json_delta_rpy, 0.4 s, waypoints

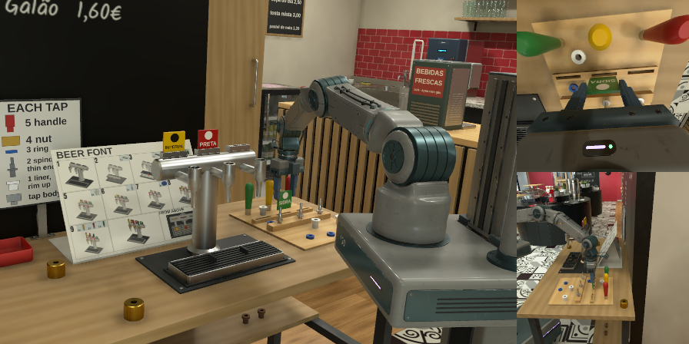R 170 -692 88, 0 0 -100, -85 -53 0, 59. Base. Camera 531 971 581, -15 -96 -24, -99 14 6

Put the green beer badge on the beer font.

{"arm": {"position": {"x": 55.7, "y": 68.7, "z": 140.8}, "rotation": {"roll": -3.3, "pitch": -0.4, "yaw": -0.5}, "grip": 0.44}, "base": {"forward": -0.1, "left": 0.0, "turn_left": 0.0}}
